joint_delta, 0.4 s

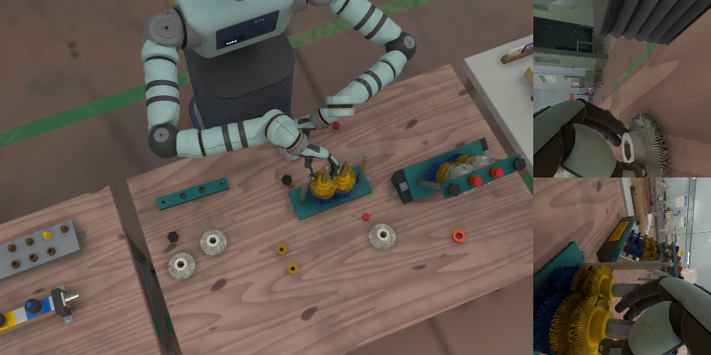R joints 90 41 -65 102 66 -65 18, 595 33 138, 58 -8 -81, 22 97 6, 34, tips 14 23 104, 19 70 105, 3 69 105. L joints 57 52 -52 118 107 -58 -65, 433 23 25, 41 -42 -81, 65 76 -6, 31, tips 13 -22 105, 18 -64 106, 3 -67 105. Torso joints 153. Base. Camera 1094 -308 1525, -37 13 -92, 37 93 -1

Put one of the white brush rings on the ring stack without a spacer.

R490553511605514474533519t499486500i499504500m500504500 L511507504508503498518485t502487497i499512498m500500500
